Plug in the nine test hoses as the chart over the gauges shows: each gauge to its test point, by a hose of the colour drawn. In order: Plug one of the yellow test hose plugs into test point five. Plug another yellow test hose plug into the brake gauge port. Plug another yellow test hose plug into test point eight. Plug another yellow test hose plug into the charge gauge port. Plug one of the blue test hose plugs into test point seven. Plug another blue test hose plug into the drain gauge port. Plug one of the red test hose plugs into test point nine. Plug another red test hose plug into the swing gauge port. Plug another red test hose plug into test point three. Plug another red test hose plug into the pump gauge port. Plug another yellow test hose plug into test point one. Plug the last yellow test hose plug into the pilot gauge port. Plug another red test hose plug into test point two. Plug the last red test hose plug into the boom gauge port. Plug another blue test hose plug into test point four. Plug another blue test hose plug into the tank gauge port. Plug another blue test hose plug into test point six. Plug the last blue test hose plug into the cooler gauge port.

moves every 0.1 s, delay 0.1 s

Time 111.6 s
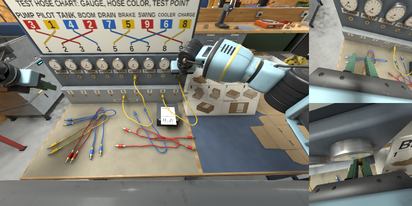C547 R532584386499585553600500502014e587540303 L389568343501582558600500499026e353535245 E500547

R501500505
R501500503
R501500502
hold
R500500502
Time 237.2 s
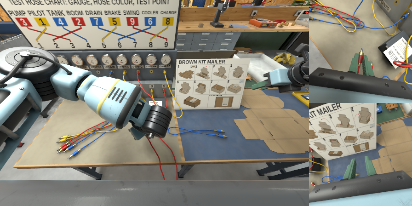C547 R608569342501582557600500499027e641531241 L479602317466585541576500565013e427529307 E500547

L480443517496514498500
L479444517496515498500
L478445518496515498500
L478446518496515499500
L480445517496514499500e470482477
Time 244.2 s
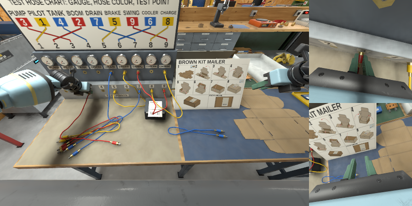C547 R608569342501582557600500499027e641531242 L394613387499583556600500501013e376546285 E500547

hold
hold
L501500499
L501500497
L501500498
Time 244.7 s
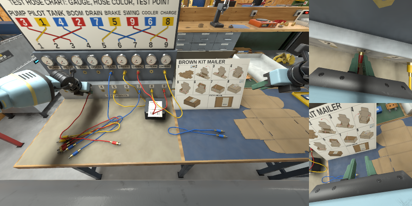C547 R608569342501582557600500499027e641531241 L394613387499583556600500502013e376546285 E500547

L501500500499500500514
hold
hold
hold
L499498500
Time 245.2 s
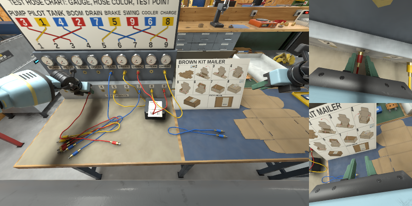C547 R608569342501582557600500499027e641531241 L394613387499583556600500502027e376546285 E500547

L500491496
L500483491
L500473486
L500464482
L500459479
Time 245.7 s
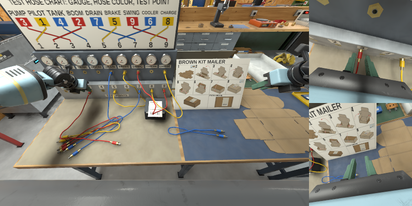C547 R608569342501582557600500499027e641531241 L394604383499583556600500501027e373542281 E500547

L501458478e484482479
L501459478e487482481
L500463480
L500470485
L501481490
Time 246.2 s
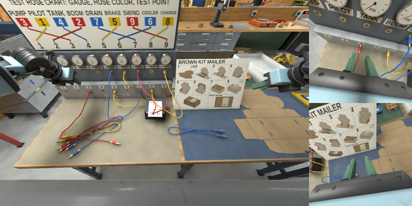C547 R608569342501582557600500499027e641531242 L394582371499583556600500501027e364533271 E500547

L501490496
L500497499
hold
hold
L498497492
L497493483
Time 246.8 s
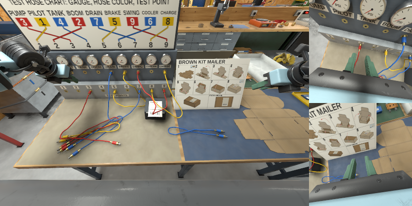C547 R608569342501582557600500499027e641531241 L395578369499583556600500501027e363532268 E500547

L494489472501501500500
L492486463
L491484460501501499500
L492485462
L493489471500501500500
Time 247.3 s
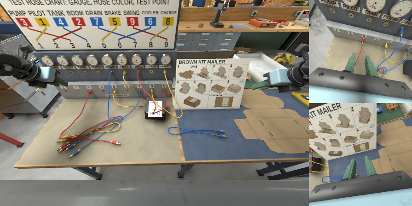C547 R608569342501582557600500499027e641531241 L391572353500582557600500500027e356533254 E500547

L496493481
L498497491
hold
L500500500
hold
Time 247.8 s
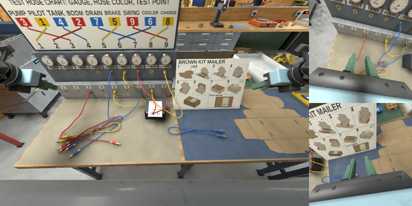C547 R608569342501582557600500499027e641531241 L389569344501582557600500499027e353535245 E500547

hold
B500502500
B500504500
B501506500
B501509500
B501511500
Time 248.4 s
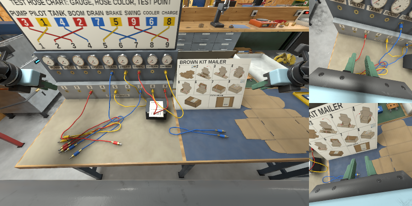C547 R608569342501582557600500499027e641531241 L389569344501582557600500499027e353535245 E500547

B502514499
B502516499
B502519500
B503521500
B503523499
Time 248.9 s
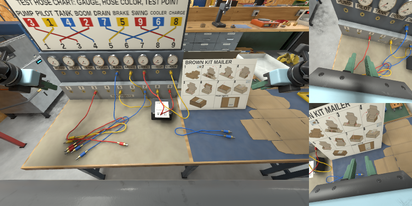C547 R607569342501582557600500499027e642531241 L389569344500582557600500499027e354535245 E500547

B503524499
L500500500 B503526500
B503529500
B503531499
B504532499
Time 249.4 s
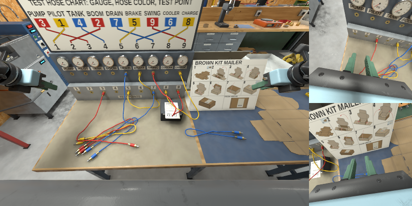C547 R607569342501582557600500499027e642531241 L389569344500582557600500499027e354535245 E500547

B504533499
B504535499
B504536499
B505537499
B505538499
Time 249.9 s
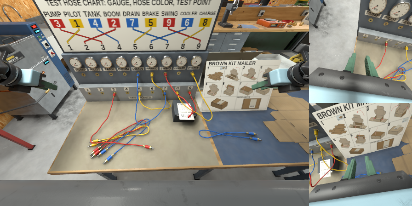C547 R608569342501582557600500499027e643531241 L389569344501582557600500499027e355535245 E500547

B505538499
B504539499
B504540499
B505540499
B505540499
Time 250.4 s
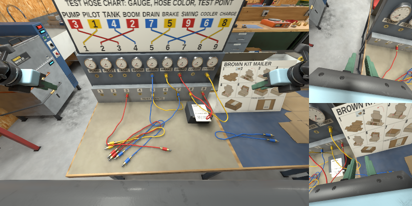C547 R608569342501582557600500499027e643531241 L389569344501582557600500499027e355535245 E500547

B505540499
B505539499
B504539499
B504538499
B504538500
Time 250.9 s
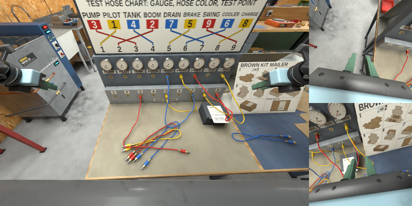C547 R608569342501582557600500499027e643531241 L389569344501582557600500499027e355535245 E500547

B504537500
B505536499
B505534499
B504533499
B503531499
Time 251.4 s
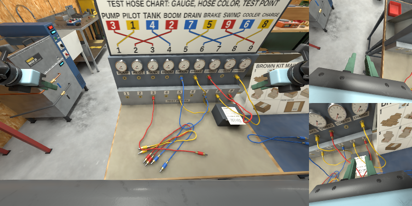C547 R608569342501582557600500499027e643531241 L389569344501582557600500499027e355535245 E500547

B503530499
B503528500
B503526500
B503524499
B503522499
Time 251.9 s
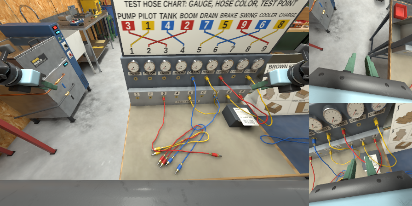C547 R608569342501582557600500499027e642531241 L389569344501582557600500499027e355535245 E500547

B503520499
B502518500
B502516500
B501513500
B501510499
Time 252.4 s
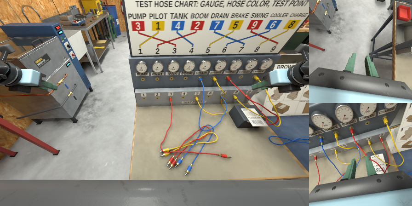C547 R608569342501582557600500499027e642531241 L389569344501582557600500499027e354535245 E500547

B501508500
B501505500
B500503500
hold
hold
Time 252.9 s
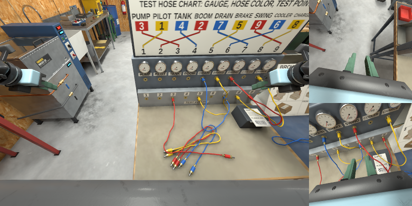C547 R608569342501582557600500499027e641531241 L389569344501582557600500499027e353535245 E500547

hold
hold
hold
hold
R497504494500505500500
R494509488500512500500
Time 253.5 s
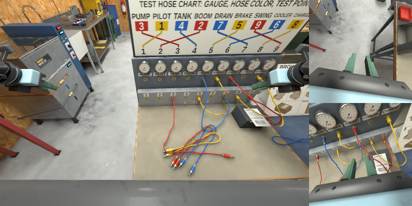C547 R608569342501582557600500499027e641531241 L389569344501582557600500499027e353535245 E500547

R490516480500522500500
R486522473500530500500
R484526468500533500500
R483528466500535500500
R482530464500536501500
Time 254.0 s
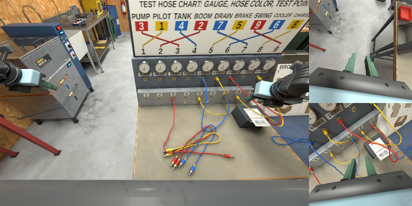C547 R602579330525582552590500457027e640531245 L389569344501582557600500499027e353535245 E500547

R481531463500537501500
R481532462499538500500e477495547
R480534461499539500500e475501547
R481536461499539501500e474510542
R481538462500539501500e476517536
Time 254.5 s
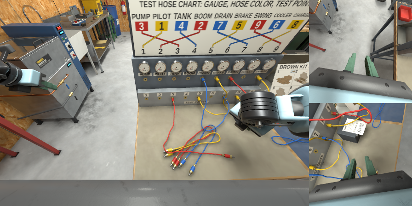C547 R591596310553582524541500409027e630529268 L389569344500582557600500499027e353535245 E500547

R483540465500537500500e479523529
R485541471500534500500e483526521
R490537480499523501500e489523512
R495528490500510501500
R498516496
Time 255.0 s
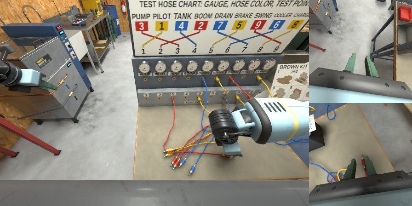C547 R583617293556582489481500402027e620541282 L389569344501582557600500499027e353535245 E500547

hold
R500501500
hold
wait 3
R501499500
hold
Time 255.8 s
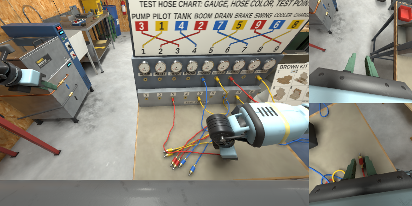C547 R582621292556582488479500402027e619543282 L389569344501582557600500499027e353535245 E500547

hold
R501506501
R502512501
R503516501
R502516501499500500500
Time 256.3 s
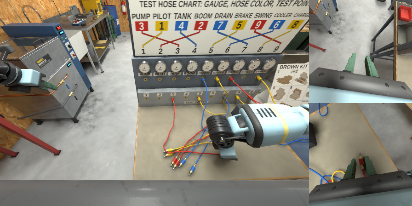C547 R583623292556582488479500402027e619544282 L389569344501582557600500499027e353535245 E500547

R500514500
R500512500
R500507500
hold
hold
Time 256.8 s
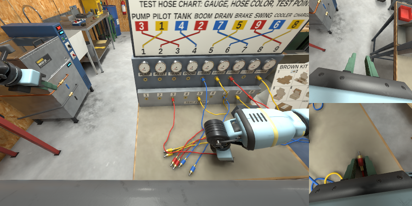C547 R584630292556582487479499402027e618548283 L389569344501582557600500499027e353535245 E500547

R500500500500500500473
hold
hold
hold
hold
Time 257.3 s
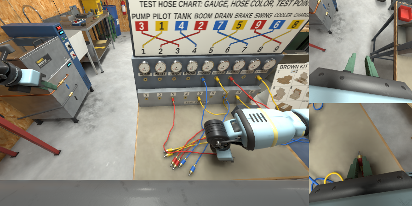C547 R584630292556582487479500402014e618548283 L389569344501582557600500499027e353535245 E500547

hold
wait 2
R499490502
R496479505
R489469512500495500500
R482464521500490500500e487479513
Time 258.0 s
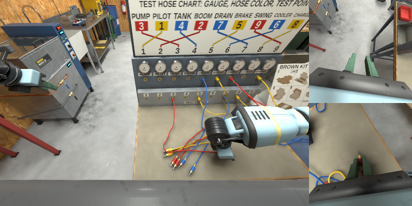C547 R583626293556582487479500402014e618546283 L389569344501582557600500499027e353535245 E500547

R473464530500485500500e478477519
R465468536500480500500
R461472538500478500500e466478523
R459476538500477500500e462472522
R458478538501477500500e463475518
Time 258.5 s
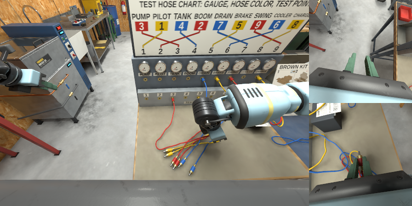C547 R567608310557582505509499400014e606534293 L389569344501582557600500499027e353535245 E500547

R456479537501477500500e466482514
R455481536500477501500e467488512
R454482536500476501500e469489510
R453483534500475500500e470490508
R452482534501475500500
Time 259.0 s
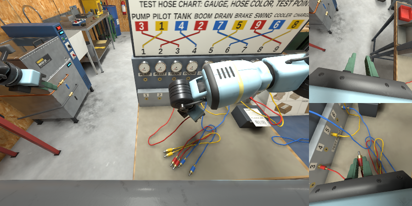C547 R543596330549582528551499414014e587524301 L389569344500582557600500499027e353535245 E500547

R451483533501475501500
R451485532500474501500
R450485531500473501500e477501504
R449486530500472501500e478503504
R448487529501471501500
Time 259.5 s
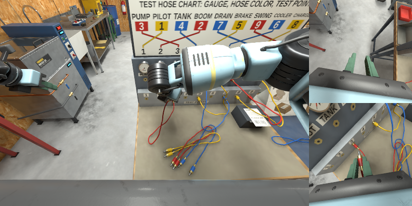C547 R517587349530582548585499448014e572522304 L389569344501582557600500499027e353535245 E500547

R448489528501471501500
R451492527500471501500
R458498526500474501500
R473503523501483501500
R487508517
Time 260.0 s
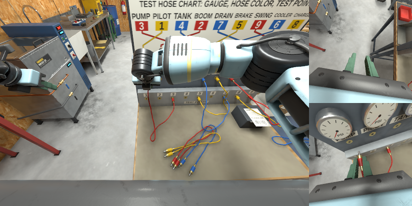C547 R490582364502583556600499498014e560524305 L389569344501582557600500499027e353535245 E500547

R496507509
hold
hold
hold
hold
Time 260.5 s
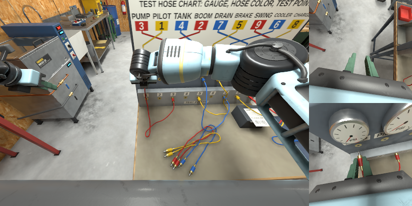C547 R487584368498582557600500504014e557527306 L389569344501582557600500499027e353535245 E500547

hold
hold
hold
hold
hold
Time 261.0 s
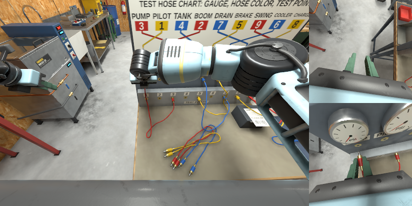C547 R487584368498582557600500503014e557527306 L389569344501582557600500499027e353535245 E500547

hold
hold
hold
hold
R500499507
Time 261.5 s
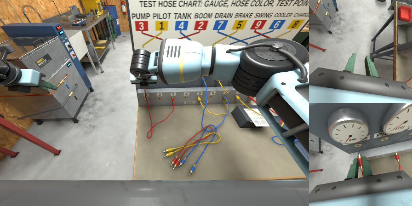C547 R487584368498582557600500503014e557527306 L389569344501582557600500499027e353535245 E500547

R501499513499499500500
R500500514
R499500512
R499499512
R500499514
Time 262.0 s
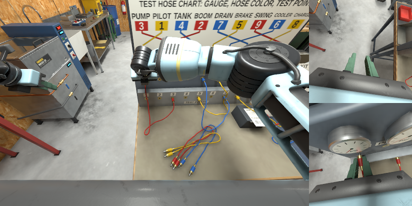C547 R487584374498583556600500504014e554528306 L389569344501582557600500499027e353535245 E500547

R500499516
R500499517
R500499516
R500499512
R500500508
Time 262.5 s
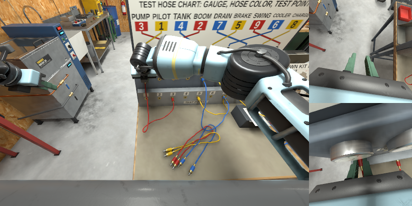C547 R487584378498584554600500504014e551530307 L389568344500582558600500499027e353535246 E500547

R500500505
R500500503
R500500502
hold
R500500502
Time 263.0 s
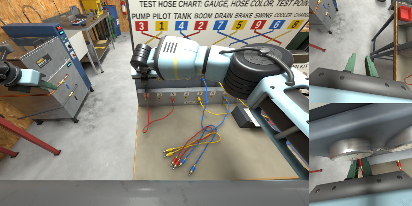C547 R487584377498583556600500504014e553529306 L389568344501582557600500499027e353535245 E500547

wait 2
R500500499
R500500498
R500500499
R500500501499500500513
hold
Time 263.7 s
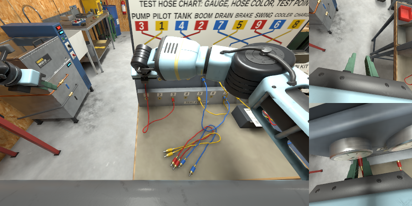C547 R487584376497583556600500504014e553529306 L389569344501582557600500499027e353535245 E500547

hold
hold
hold
hold
R501492494
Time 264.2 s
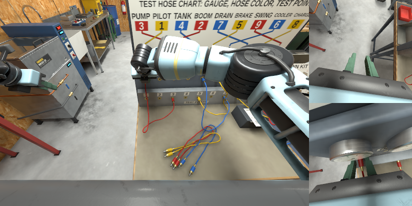C547 R487584377497583556600500504027e553529306 L389569344501582557600500499027e353535245 E500547

R503483488
R508472481
R516466475
R524462471
R532463469
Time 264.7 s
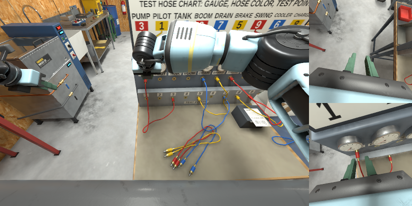C547 R492571367497583556600500504027e561521305 L389569344501582557600500499027e353535245 E500547

R540466470500501499500
R545470473
R549476475
R552480477500501500500e550487477
R555484479
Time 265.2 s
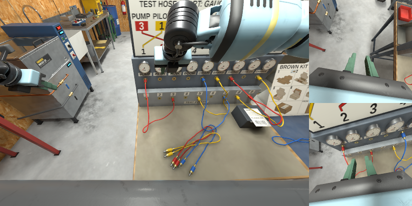C547 R515555352498583556600500503027e586510297 L389569344501582557600500499027e353535245 E500547

R557487481
R558493484499501500500
R558495486
R560499488500501499500
R560502490500501499500e542515462
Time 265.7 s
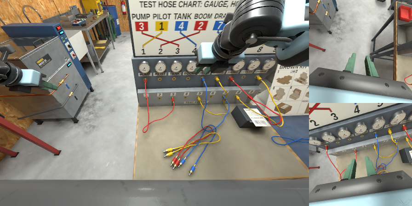C547 R545550342498582557600500502027e613511281 L389569344501582557600500499027e353535245 E500547

R560506493e538517460
R559508495500501500500
R559512497500502500500
R558516499
R557518502
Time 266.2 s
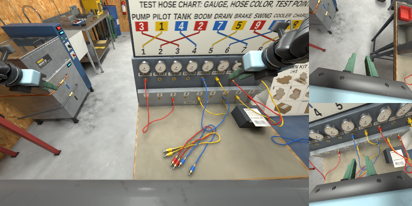C547 R578555339499582557600500500027e633522259 L389569344501582557600500499027e353535245 E500547

R555520504500501499500
R550522506
R543522507501501500500
R531519506
R519513505
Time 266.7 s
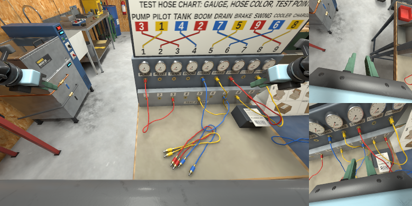C547 R605566341500582557600500499027e641533244 L389569344501582557600500499027e353535245 E500547

R509506503
hold
R500500500
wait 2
B500498500
B499495500
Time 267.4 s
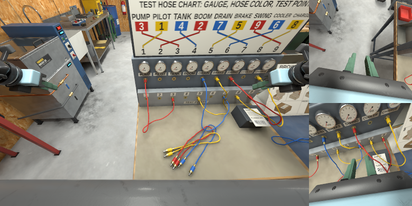C547 R608569342500582557600500499027e641534242 L389569344501582557600500499027e353535245 E500547

B499492501
B499489501
B499486501
B498483501
B497480501
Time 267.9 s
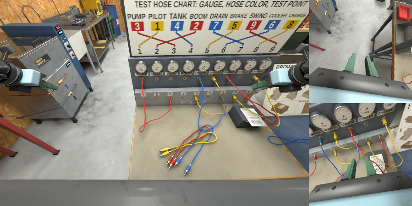C547 R608569342501582557600500499027e640534242 L389569344501582557600500499027e352535245 E500547

B497477501
B497475502
B497472502
B497470502
B497468502
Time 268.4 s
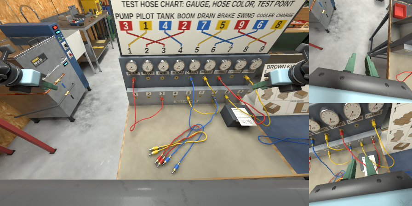C547 R608569342501582557600500499027e640534242 L389569344501582557600500499027e352535245 E500547

B496466503
B496465503
B496464502
B495462502
B495462503
